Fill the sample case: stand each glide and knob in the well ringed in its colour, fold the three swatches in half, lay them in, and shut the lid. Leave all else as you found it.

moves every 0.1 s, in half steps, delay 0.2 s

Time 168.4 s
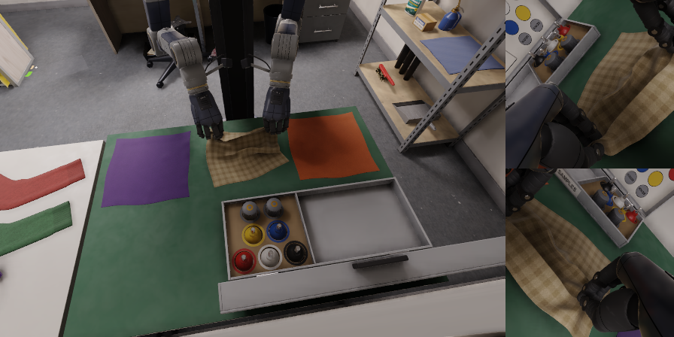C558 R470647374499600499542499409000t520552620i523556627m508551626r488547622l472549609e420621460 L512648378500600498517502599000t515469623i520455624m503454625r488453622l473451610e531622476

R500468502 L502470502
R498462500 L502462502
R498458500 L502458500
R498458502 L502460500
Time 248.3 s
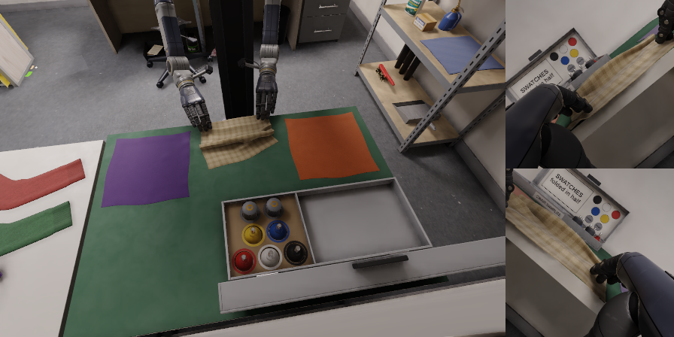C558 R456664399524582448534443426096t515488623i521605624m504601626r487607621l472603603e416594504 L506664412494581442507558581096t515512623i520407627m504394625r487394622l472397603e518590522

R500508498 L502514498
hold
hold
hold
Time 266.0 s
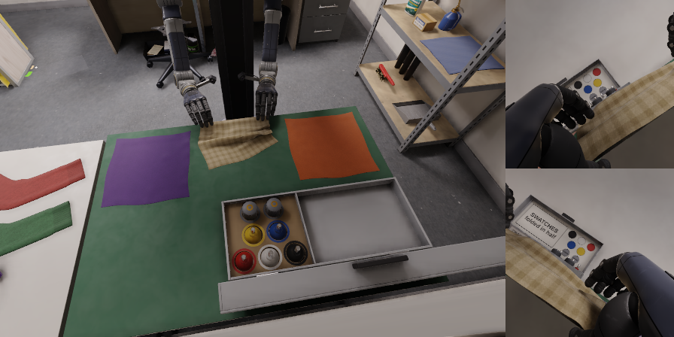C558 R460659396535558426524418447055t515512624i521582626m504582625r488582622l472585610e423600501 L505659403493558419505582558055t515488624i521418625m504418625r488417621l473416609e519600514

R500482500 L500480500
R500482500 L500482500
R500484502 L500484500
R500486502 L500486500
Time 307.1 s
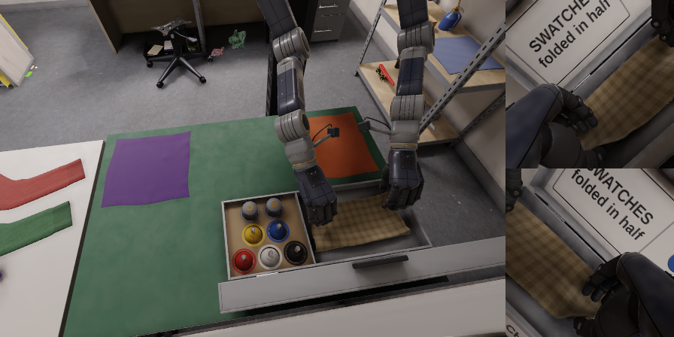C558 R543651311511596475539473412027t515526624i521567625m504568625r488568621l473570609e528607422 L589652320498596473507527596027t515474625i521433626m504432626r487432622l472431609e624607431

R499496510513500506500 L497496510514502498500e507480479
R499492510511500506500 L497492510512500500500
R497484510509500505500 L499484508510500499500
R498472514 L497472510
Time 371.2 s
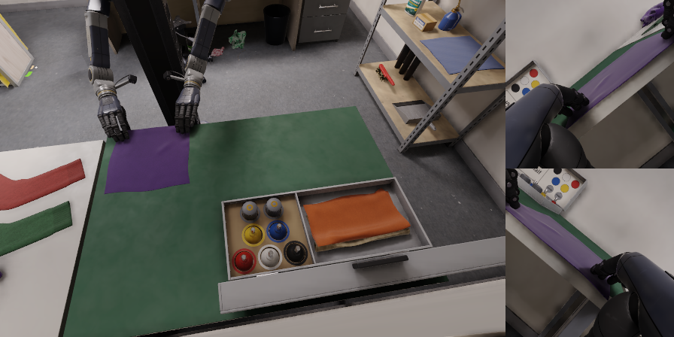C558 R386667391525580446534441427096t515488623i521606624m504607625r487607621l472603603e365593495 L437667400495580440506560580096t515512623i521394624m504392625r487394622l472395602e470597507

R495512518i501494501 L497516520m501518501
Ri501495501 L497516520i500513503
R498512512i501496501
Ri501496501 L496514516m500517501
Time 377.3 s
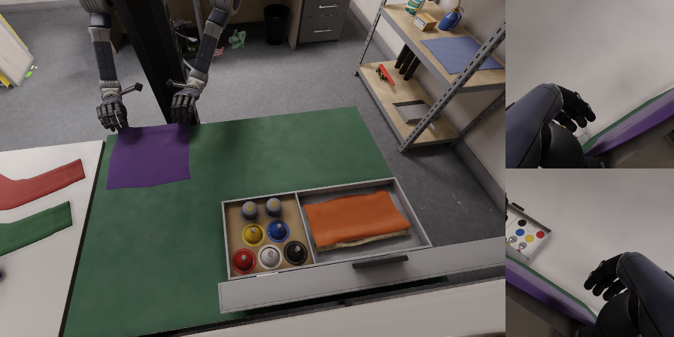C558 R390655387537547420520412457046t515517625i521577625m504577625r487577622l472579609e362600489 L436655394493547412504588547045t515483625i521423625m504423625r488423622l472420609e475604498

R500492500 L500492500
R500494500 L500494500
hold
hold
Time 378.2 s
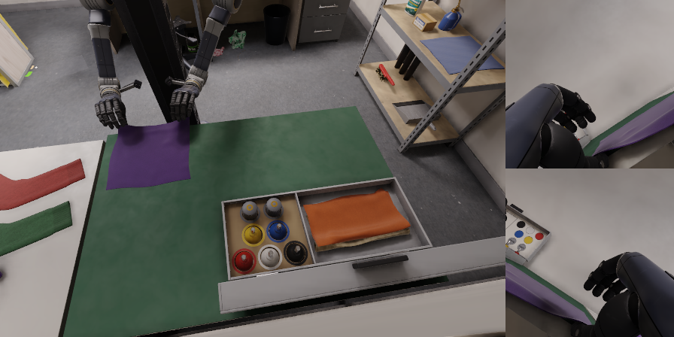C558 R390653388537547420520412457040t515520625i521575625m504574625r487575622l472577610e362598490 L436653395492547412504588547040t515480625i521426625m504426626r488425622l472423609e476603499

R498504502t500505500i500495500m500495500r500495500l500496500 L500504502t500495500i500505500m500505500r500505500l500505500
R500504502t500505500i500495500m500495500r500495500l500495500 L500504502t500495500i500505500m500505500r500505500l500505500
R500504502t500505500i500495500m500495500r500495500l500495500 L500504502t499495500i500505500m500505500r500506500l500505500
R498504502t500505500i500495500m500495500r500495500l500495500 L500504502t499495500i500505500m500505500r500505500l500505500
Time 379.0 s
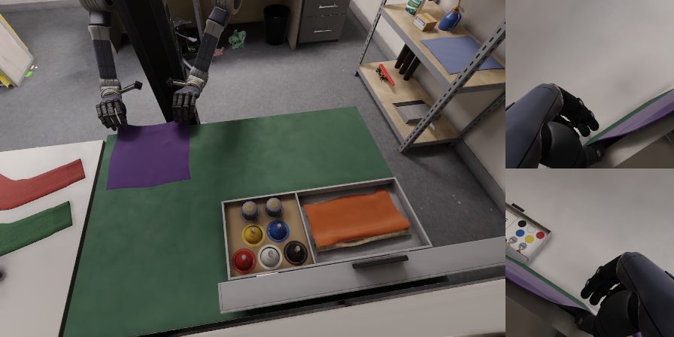C558 R390655389537547420520412457015t515532625i521562625m504562625r487562622l472565610e362599490 L436655396492547412504588547015t515468625i521439625m504439626r488439622l472436609e476604499

Rt500506500i500494500m500495500r500495500l500494500 L500506502t500494500i500506500m499506500r500506500l500505500
R498504500t500506500i500494500m500495500r500495500l500494500 L500504502t500494500i500506500m499506500r500506500l501506500
Rt500506500i500494500m500495500r500494500l500494500 Lt500494500i500506500m500506500r500506500l501506500
R498502502t500507499i500493499m500494499r500494500l500494500 Lt500493499i500507499m500506499r500506499l500506500
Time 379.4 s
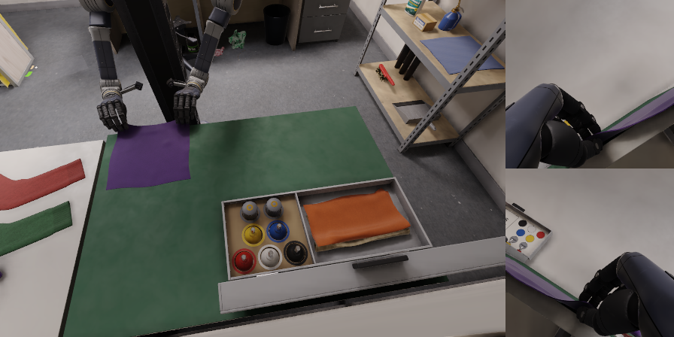C558 R389657389537547420520412457001t515539625i521555626m504555626r487555622l472556610e362600489 L436657397492547412504588547000t515461625i521446626m504447626r487447622l472443609e476604498

Rt500508499i500492498m500494500r500494500l500495499 Lt500492499i500507498m500506499l500505500
R500500500t500506498i500494498m500498499 Lt501488496i499508497m500504498l500504500
Rt501516495i499490497m500496498 Lt502478492i499512496m501506497
Rt502527491i498485494m500492496 Lt504469488i498517493m502510495
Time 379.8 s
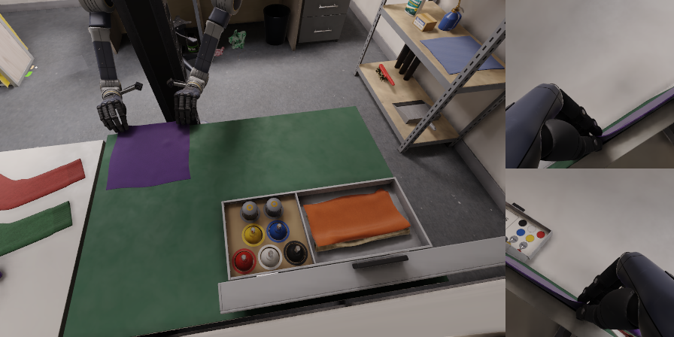C558 R389657390537547420520412457000t515538627i522553626m504552627r487548622l472550609e362600489 L436657397492547412504588547000t514461626i522448626m503450627r487453621l472450610e476604498

Rt503533488i498482493m501490496 Lt504470488
Rm501490495
hold
hold
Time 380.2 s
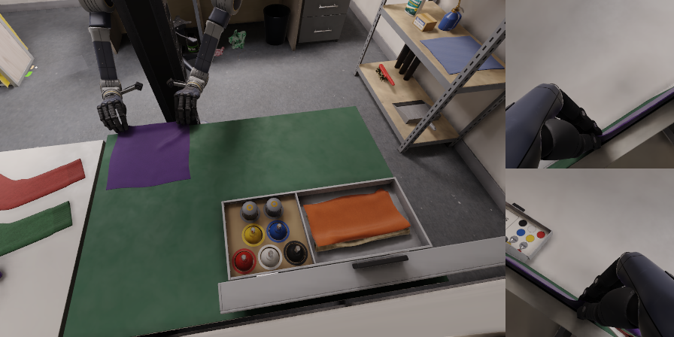C558 R389657390537547420520412457000t514539626i520553626m504551627r487547622l472549609e362600489 L436657397492547412504588547000t514458626i521449626m505450627r487453621l472451609e476604498

R501488496502500500500 L500490498504500501500
R501476492506502501500 L499476494506498499500
R502464488508502503500 L502464488508498499500
R502458484510502503500 L500458484510498499500
R503456478510502503500 L501458480510498499500
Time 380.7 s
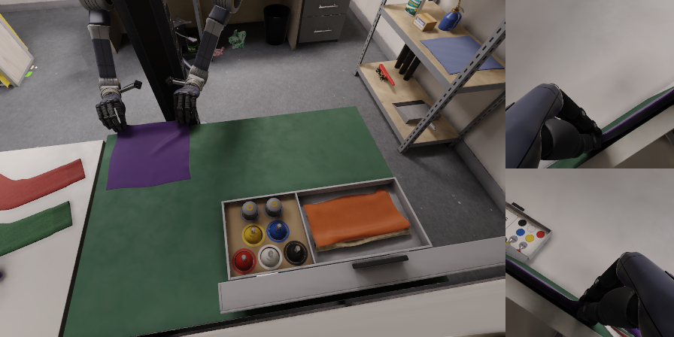C558 R390654389537549421520413456000t514539626i519553626m503551627r487547622l472549609e362598491 L436654396493549413504587549000t514458626i521449626m505450627r487453621l472451609e476602500

R504458474506502503500 L503458476508498499500
R504462470504500503500 L504460470506500499500
R505464466506500503500 L505462466504500499500
R505464464506500503500 L505464464504500501500
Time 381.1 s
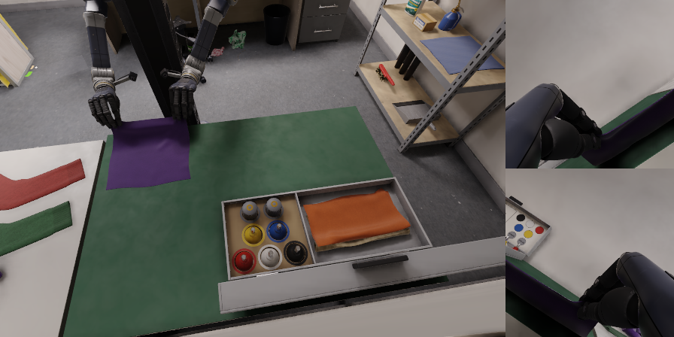C558 R390644384534555424522416450000t514539626i519553626m503551627r487547622l472549609e360593495 L437645391494556417504583556000t514458626i521449626m505450627r487453621l472451609e474598505

R503464464504500503500e493506495 L505464462506500501500
R505464462504500503500 L505464462506500499500
R505464462506502503500 L505464462504500499500
R503464464 L505466462504500499500
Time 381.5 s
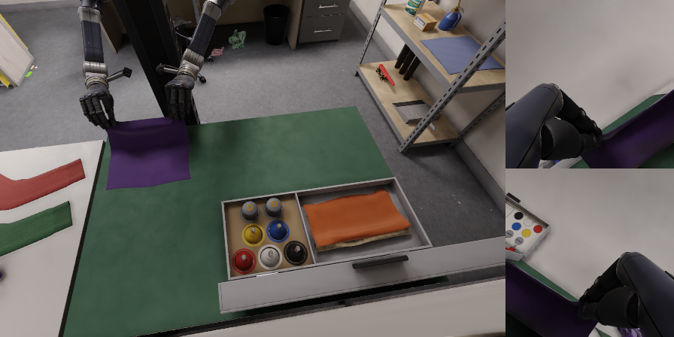C558 R392637376533558426524419447000t514539626i519553626m503551627r487547622l472549609e358595493 L438637383494559420504580559000t514458626i521449626m505450627r487453621l472451609e471599505

R505464464504500501500 L505464462504500501500
R505466464 L505464464
R503464466 L505464466
R503466466502500502500 L505464466502500500500
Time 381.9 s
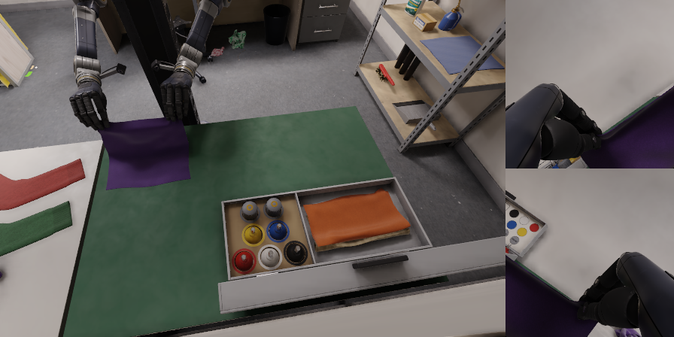C558 R393630369532561428524421444000t514539626i519553626m503551627r487547622l472549609e354598491 L439630376494562422504579562000t514458626i521449626m505450627r487453621l472451609e467601503

R505466464 L505466464
R505466464 L505466464
R505466466 L505466464
R503466466 L505466466
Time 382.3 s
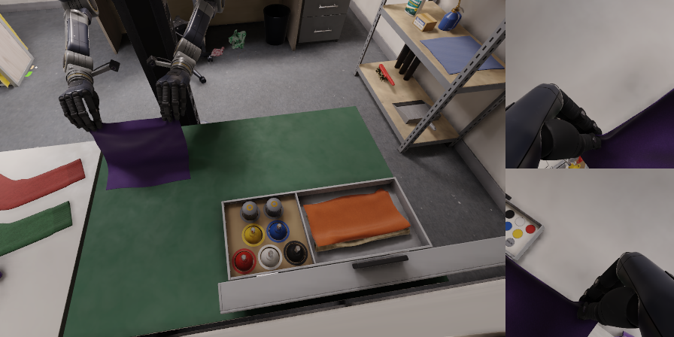C558 R394623361532562429525422443000t514539626i519553626m503551627r487547622l472549609e345604484 L440623368494563422504578563000t514458626i521449626m505450627r487453621l472451609e461605500

R503464464502500500500 L507466467502500498500
R505464464 L507466465
R505464464 L505464464
R505466464500502502500 L505464464e452520453
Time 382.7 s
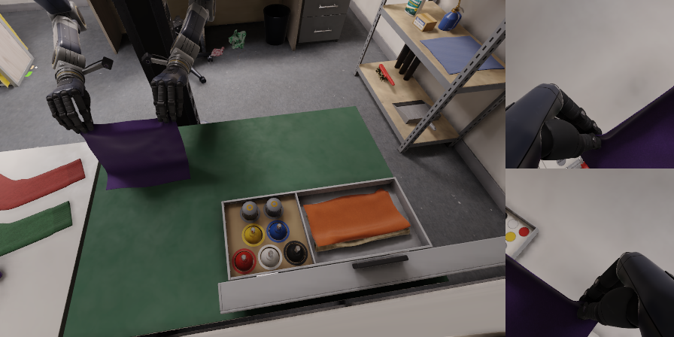C558 R395615353532563429525422442000t514539626i519553626m503551627r487547622l472549609e334610472 L441616361494563423505577563000t514458626i521449626m505450627r487453621l472451609e451610493

R507464465 L507466465e457520447
R507464467 L507466465502500500500e472520445
R505466466502500500500 L507464467e486522443
R505466464 L507464467502500500500e497522441
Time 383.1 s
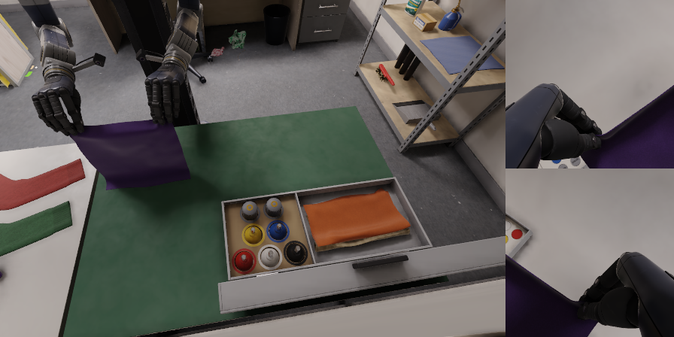C558 R396607344532564430525423442000t514539626i519553626m503551627r487547622l472549609e327616454 L443608352495564423505577564000t514458626i521449626m505450627r487453621l472451609e440615480

R505464464502500502500 L505466464502500500500
R505464464e537520451 L505464464502500500500
R505464466502500502500e555520457 L507466467502500500500
R504468470502502502500e573520472 L506470473502500500500
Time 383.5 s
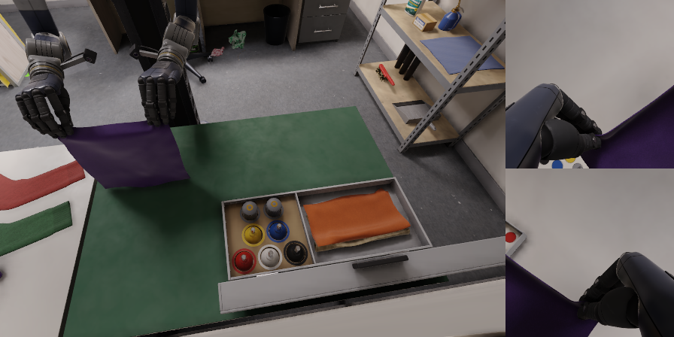C558 R397601337532565431526424440000t514539626i519553626m503551627r487547622l472549609e330619445 L444601345495566425505575565000t514458626i521449626m505450627r487453621l472451609e440619470

R501474476502502502500e604518491 L503476478502500500500
R501480480502502500500e654510508 L503480480502500500500
R503478476504500501500e682492500 L505478477502500500500e635496433
R506472471 L509472469504500501500e623482421
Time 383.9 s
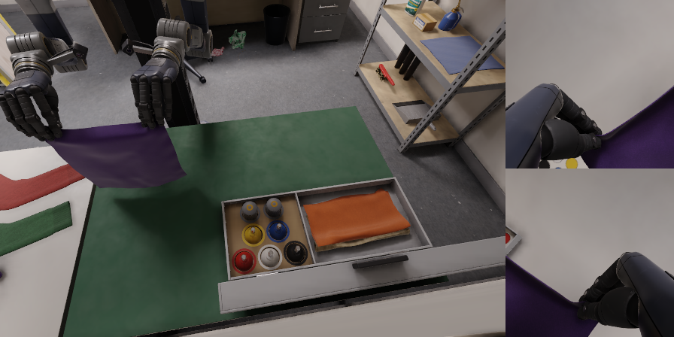C558 R398594330530567432527426439000t514539626i519553626m503551627r487547622l472549609e356624439 L445595337495568426505574567000t514458626i521449626m505450627r487453621l472451609e461624454

R503464466 L505468466e586476422
R500472472500500502500 L502470472e556478437
R497478479502500502500 L499476482500500500500
R498482488 L500482488
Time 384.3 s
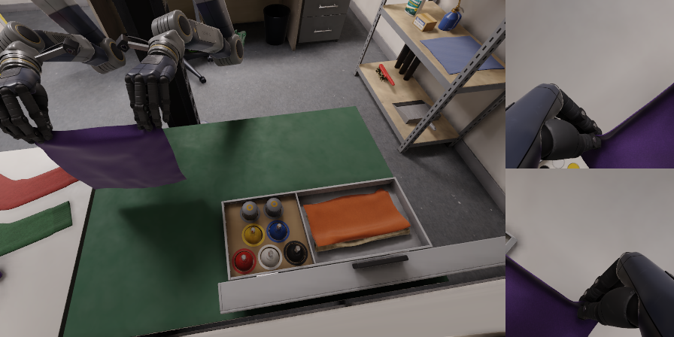C558 R400589324531568434527427437000t514539626i519553626m503551627r487547622l472549609e379620435 L446590331495569428505572569000t514458626i521449626m505450627r487453621l472451609e479621442

R499490496 L501490494
R500496500
hold
hold
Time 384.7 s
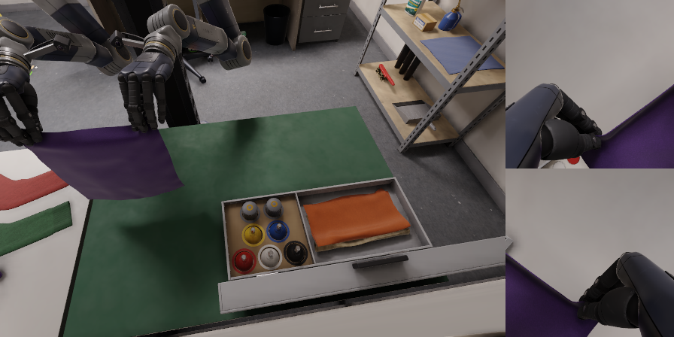C558 R400586321530569434528428437000t514539626i519553626m503551627r487547622l472549609e386617429 L446586328495569428505572569000t514458626i521449626m505450627r487453621l472451609e485618434

R498500502
hold
hold
R497498506 L499498506
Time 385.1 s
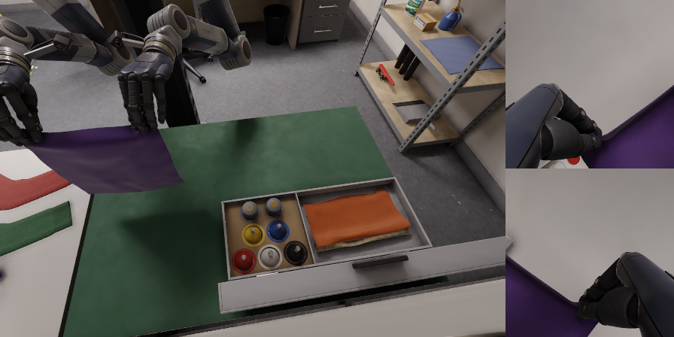C558 R400586321530569434528428437000t514539626i519553626m503551627r487547622l472549609e386617429 L446586328495569428505572569000t514458626i521449626m505450627r487453621l472451609e484618435

hold
hold
hold
hold
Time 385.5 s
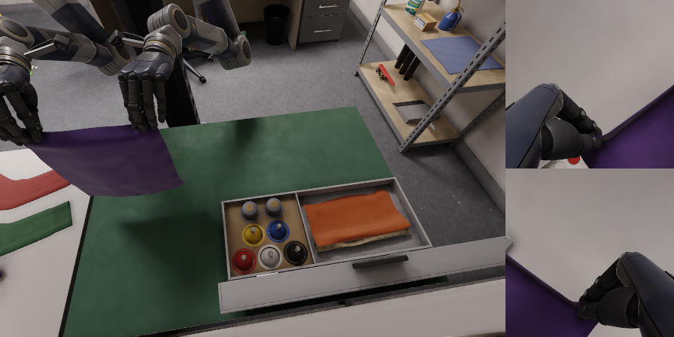C558 R400586321530569434528428437000t514539626i519553626m503551627r487547622l472549609e386617429 L446586328495569428505572569000t514458626i521449626m505450627r487453621l472451609e484618435

hold
hold
hold
B500502500
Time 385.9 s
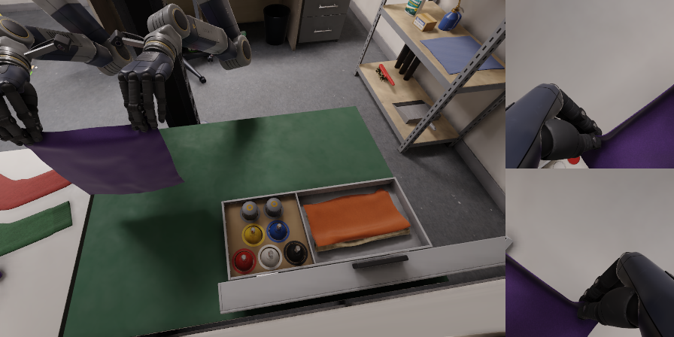C558 R400586321530569434528428437000t514539626i519553626m503551627r487547622l472549609e386617429 L446586328495569428505572569000t514458626i521449626m505450627r487453621l472451609e484618435

R498500502 B500507500
B500514500
L506498503502500500500 B500521500
B500529499
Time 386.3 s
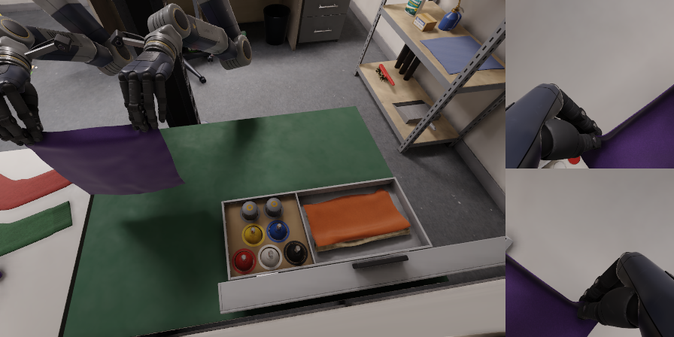C558 R401586321530569434528428437000t514539626i519553626m503551627r487547622l472549609e389617430 L448586328495569428505572569000t514458626i521449626m505450627r487453621l472451609e487618435

L506500503 B500536499
B500542499
B500547499
B500552499
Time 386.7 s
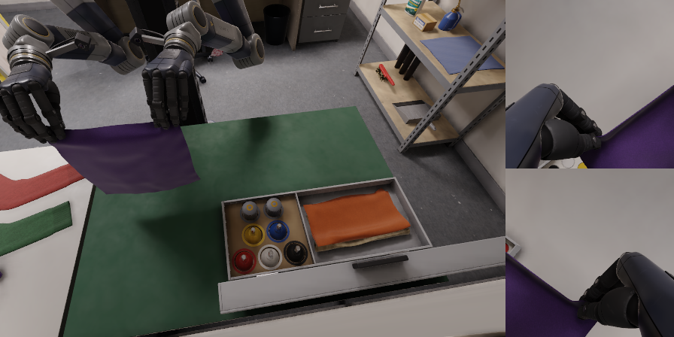C558 R412586323530569434528428437000t514539626i519553626m503551627r487547622l472549609e399617431 L459586330495570429505572570000t514458626i521449626m505450627r487453621l472451609e498618436

B500556499
B500561499
B500564499
R502498502 L504498503 B500566499
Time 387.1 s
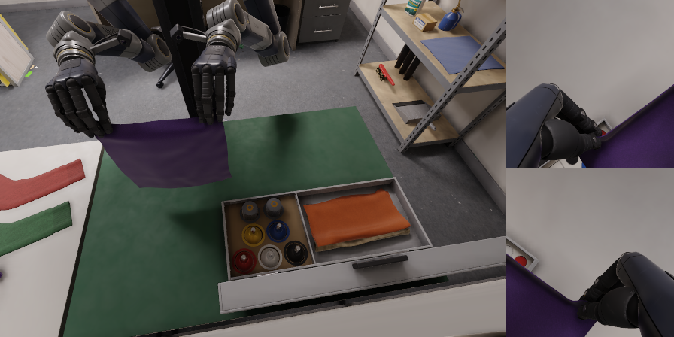C558 R434586326530569434528428437000t514539626i519553626m503551627r487547622l472549609e421617434 L480586333494570429505572570000t514458626i521449626m505450627r487453621l472451609e519618439

B500568499
B500569499
B500569499
B500568499
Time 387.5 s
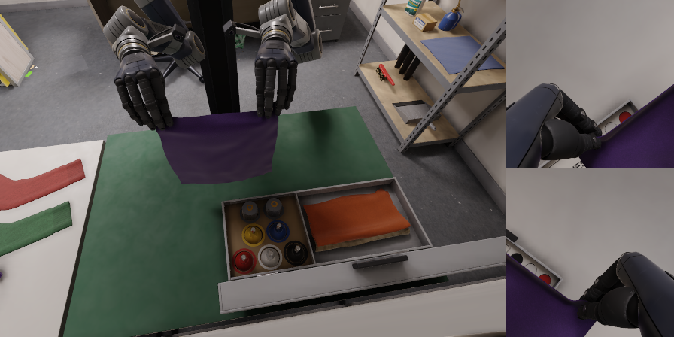C558 R462586330529569434527428437000t514539626i519553626m503551627r487547622l472549609e449617439 L509586337494570429505572570000t514458626i521449626m505450627r487453621l472451609e548618443

B500566499
B500564499
B500561499
B500557499
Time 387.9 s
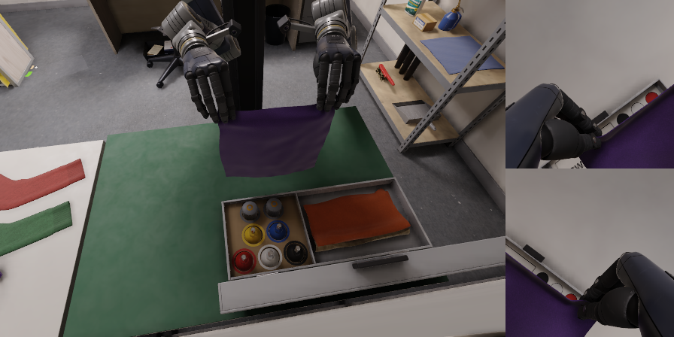C558 R492586334529569434527428436000t514539626i519553626m503551627r487547622l472549609e478617443 L538586341494570429506572570000t514458626i521449626m505450627r487453621l472451609e577618447

B500552499
B500547499
B500541499
B500535500
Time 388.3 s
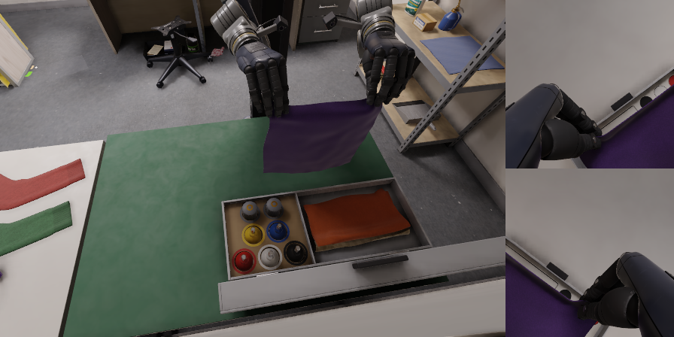C558 R516586338529569434527428436000t514539626i519553626m503551627r487547622l472549609e503617446 L563586344493570429506572570000t514458626i521449626m505450627r487453621l472451609e602618450

B500529500
B500522500
B500514499
B500506500
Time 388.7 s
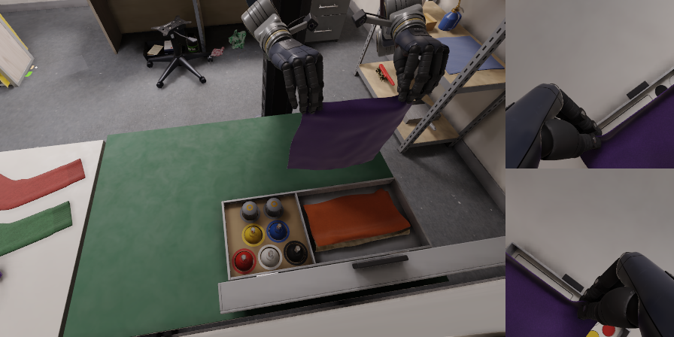C558 R533586340529569434527428436000t514539626i519553626m503551627r487547622l472549609e521617449 L579586347493570429506572570000t514458626i521449626m505450627r487453621l472451609e620618452

hold
hold
hold
hold
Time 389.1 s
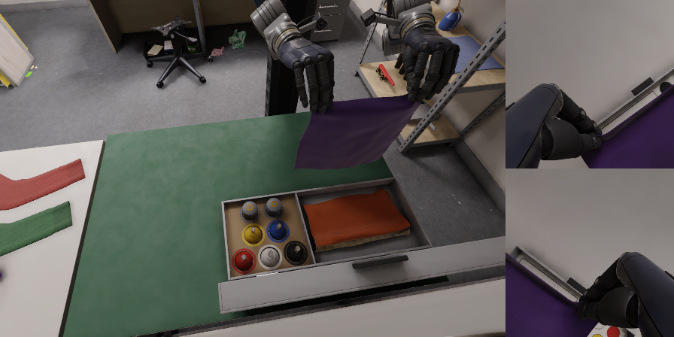C558 R535586340529569434527428436000t514539626i519553626m503551627r487547622l472549609e523617449 L581586347493570429506572570000t514458626i521449626m505450627r487453621l472451609e621618452

hold
hold
hold
hold
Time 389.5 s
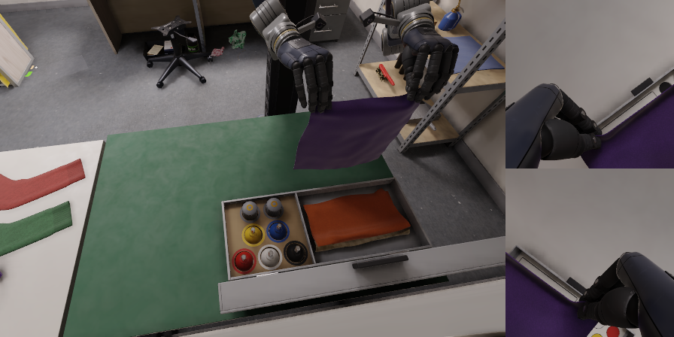C558 R535586340529569434527428436000t514539626i519553626m503551627r487547622l472549609e523617449 L582586347493570429506572570000t514458626i521449626m505450627r487453621l472451609e621618453

L498498502
hold
R502500496 L502500496
R508500487502500500500 L508500487502500500500
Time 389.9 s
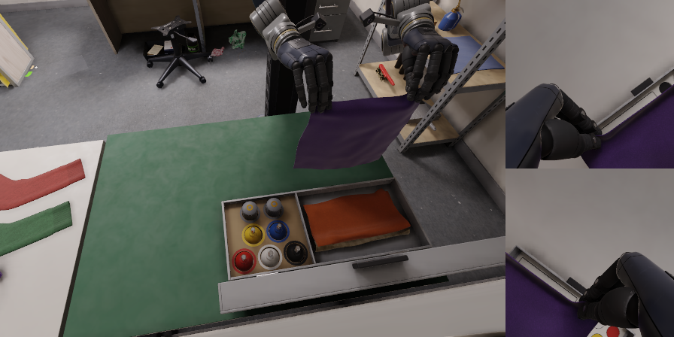C558 R535586340529569434527428436000t514539626i519553626m503551627r487547622l472549609e523617449 L581586347493570429506572570000t514458626i521449626m505450627r487453621l472451609e621618452

R515498476504500502500 L513498477504500499500
R520498468506498503500 L518498470506498499500
R521500466506498503500 L520500468506498499500
R516500468506498503500 L516500468506498499500
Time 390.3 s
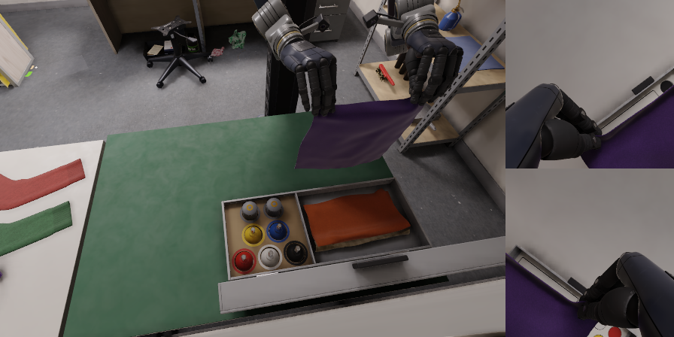C558 R537586336528571435528429435000t514539626i519553626m503551627r487547622l472549609e528614444 L584586343494572430506570571000t514458626i521449626m505450627r487453621l472451609e625615448

R514500474505500505500 L514500472506498499500
R511500475506500503500 L509500475506498501500
R509504477506498503500 L507504477506498501500
R505508480506498503500 L505506478506498499500
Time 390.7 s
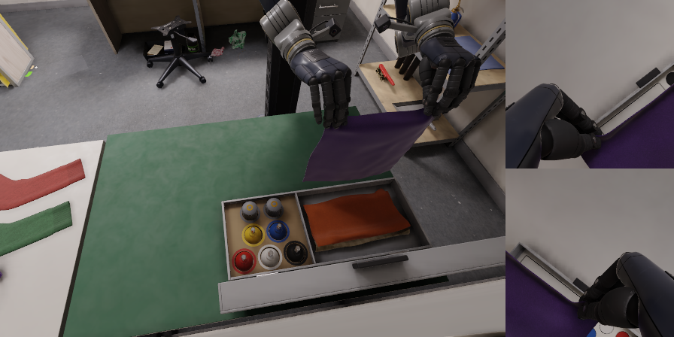C558 R541587329527575439530433432000t514539626i519553626m503551627r487547622l472549609e533609437 L587587336495575434505566575000t514458626i521449626m505450627r487453621l472451609e629611441

R502516482508500503500e512486483 L502514482506500499500
R500526484508500503500e509490489 L500526484508500499500
R502530486508500503500 L500530484508500499500
R500530484507500505500 L500530482508500499500
